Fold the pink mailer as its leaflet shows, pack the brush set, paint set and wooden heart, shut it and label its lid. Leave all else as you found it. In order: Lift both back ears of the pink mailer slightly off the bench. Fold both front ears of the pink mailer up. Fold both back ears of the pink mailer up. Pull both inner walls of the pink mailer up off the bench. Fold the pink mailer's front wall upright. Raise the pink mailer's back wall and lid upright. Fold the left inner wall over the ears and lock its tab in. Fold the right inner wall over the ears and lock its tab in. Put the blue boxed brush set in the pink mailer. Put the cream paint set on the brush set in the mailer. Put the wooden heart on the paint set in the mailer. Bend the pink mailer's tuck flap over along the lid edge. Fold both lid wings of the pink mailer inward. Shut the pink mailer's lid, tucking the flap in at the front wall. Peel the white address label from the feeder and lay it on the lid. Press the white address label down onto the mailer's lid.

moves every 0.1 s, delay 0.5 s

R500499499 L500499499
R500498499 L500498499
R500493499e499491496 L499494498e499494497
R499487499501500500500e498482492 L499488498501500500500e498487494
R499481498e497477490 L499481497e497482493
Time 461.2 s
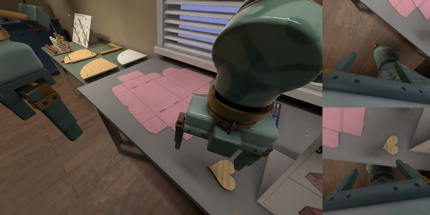C543 R524564278500600500593500464110e593511260 L451543282500600500594500465110e389521299 E521543

R499477498e497475489 L500477498e498478493
R500473499e496471487 L500473499e498474491
R500474499e496471487 L500474499e496475491
R500477499e496474489 L500477499e496476490
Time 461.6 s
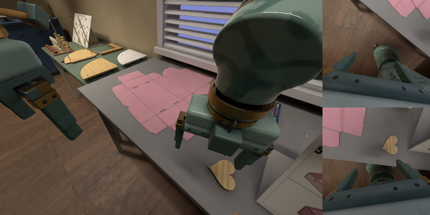C543 R524564279500600500593500464110e593511260 L451543282500600500594500465110e389522299 E521543

R500481500e497478491 L500481500e497480492
R500482500e497480492 L500482500e497482493
R500482500501500500500e497481492 L500483499e497482493
R500484499e497483493 L500484499e497483494
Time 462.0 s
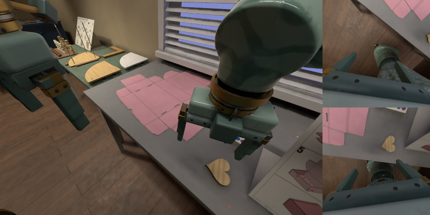C543 R525563283501600501593500464110e594509260 L453541287500600501594500465110e391521301 E521543

R500481499e497480492 L500481499e498481494
R500480499e496478492 L500480500e498479493
R500478499e496477492 L500478499e497477492
R500478500e495476492 L500478500e497476491
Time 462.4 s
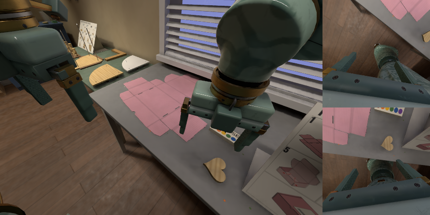C543 R527562287501600501593500464110e594507260 L455541291500600501594500465110e391520301 E521543

R500480500e495478492 L500479500e497478493
R500482500e496479493 L500481500e498480493
R500482500e496481494 L500482500e498482494
R500484500e497483495 L500484499e498483495
